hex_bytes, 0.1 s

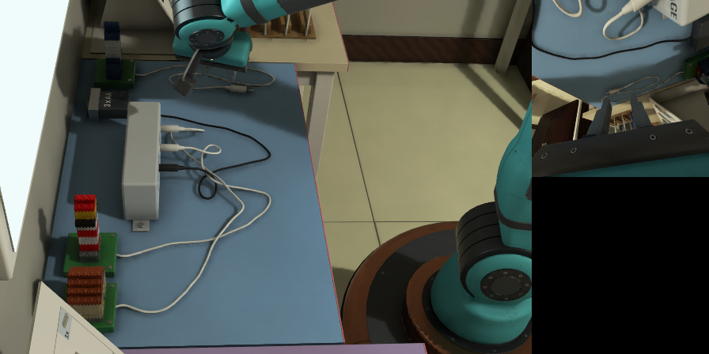R -21 736 1033, 10 84 53, -98 -1 20, 32. Camera 827, 5 68 73, 100 -8 0

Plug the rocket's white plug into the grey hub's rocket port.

7B77FF8469097F79A0B47
